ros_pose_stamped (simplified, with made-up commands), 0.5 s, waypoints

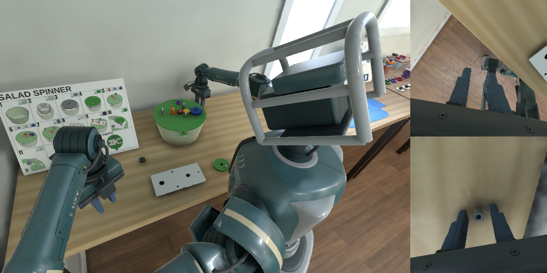R 571 -437 18, -1 -1 -100, 97 -26 -1, 33. L 360 292 200, 0 1 -100, 0 -100 -1, 24. Base. Camera 39 401 695, 36 -64 -68, -83 -56 9
right_pose: {position: {x: 0.5705, y: -0.4374, z: 0.0179}, orientation: {x: 0.793, y: 0.610, z: -0.005, w: 0.000}}
right_gripper: {position: 0.0331}
left_pose: {position: {x: 0.3600, y: 0.2918, z: 0.2004}, orientation: {x: -1.000, y: -0.001, z: 0.002, w: 0.003}}
left_gripper: {position: 0.0244}
base: {forward: 0.0000, left: 0.0000, turn_left: 0.000}

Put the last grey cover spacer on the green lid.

right_pose: {position: {x: 0.5705, y: -0.4376, z: 0.0179}, orientation: {x: 0.793, y: 0.609, z: -0.004, w: 0.001}}
right_gripper: {position: 0.0001}
left_pose: {position: {x: 0.3599, y: 0.2919, z: 0.2005}, orientation: {x: -1.000, y: -0.001, z: 0.002, w: 0.003}}
base: {forward: 0.0000, left: -0.0001, turn_left: 0.000}
